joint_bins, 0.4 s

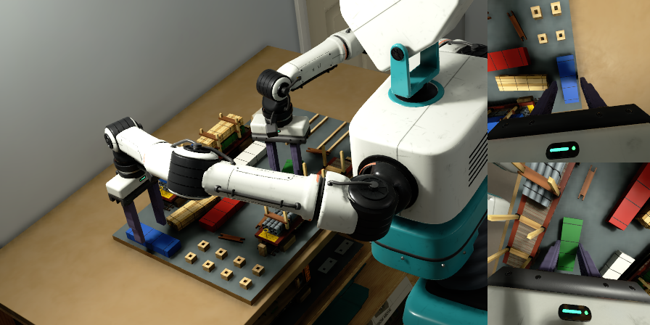R joints 87 23 -89 98 -92 90 -31, 441 -61 38, 0 0 -100, 96 27 0, 42. L joints 106 24 -124 55 -62 77 19, 611 253 64, 0 0 -100, 7 100 0, 59. Torso joints 347. Base. Camera -486 1152 1203, 53 -61 -58, -81 -56 -15

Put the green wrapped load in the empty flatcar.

139 128 137 128 140 139 129 60 128 128 128 128 128 128 128 117 128 128 128 128
